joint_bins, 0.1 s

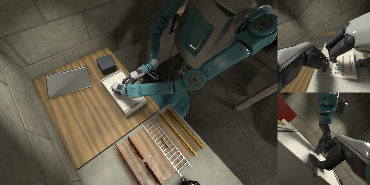R joints 38 4 -85 62 127 53 -77, 522 45 109, 65 8 -75, 72 24 65, 38, tips 15 18 123, 21 71 126, 4 70 125. L joints 53 10 -62 37 90 -32 -36, 585 64 96, -2 -25 -97, -79 60 -14, 0, tips 15 -43 125, 21 -54 125, 4 -47 124. Torso joints 444. Base. Camera 665 520 899, -22 -44 -87, -94 33 6

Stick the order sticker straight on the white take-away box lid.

126 131 128 134 129 130 125 106 128 129 129 128 128 128 128 128 128 128 129 127 130 127 128 130 0 129 123 126 127 132 127 128 130 127 128 128 128 128
